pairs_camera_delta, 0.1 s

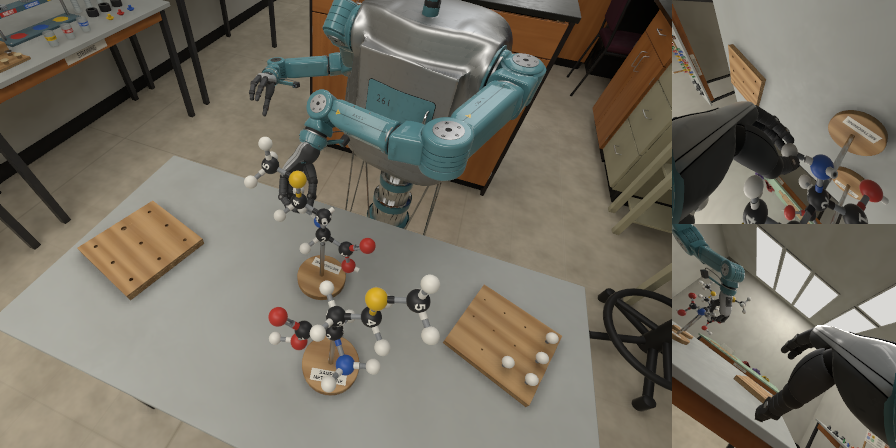R -251 -394 1149, -20 97 -13, -11 -16 -98, 88, tips 15 -5 125, 24 98 126, 7 98 125. L -77 -43 805, 17 98 -13, 90 -21 -39, 19, tips 15 -30 124, 24 -63 125, 6 -64 125. Base. Camera 779, 5 -64 -77

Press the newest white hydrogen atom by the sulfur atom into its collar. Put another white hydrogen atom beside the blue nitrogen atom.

R: position x=+0 y=+0 z=+0 grip=-1 thumb thumb_x=+0 thumb_y=+1 thumb_z=+0 index index_x=+0 index_y=+0 index_z=+0 middle middle_x=+0 middle_y=+0 middle_z=+0 | L: position x=+2 y=+1 z=+1 grip=-15 thumb thumb_x=+0 thumb_y=-7 thumb_z=-2 index index_x=-1 index_y=+4 index_z=-1 middle middle_x=+0 middle_y=+3 middle_z=-1 | base forward=+0 left=+0 turn_left=+0.0
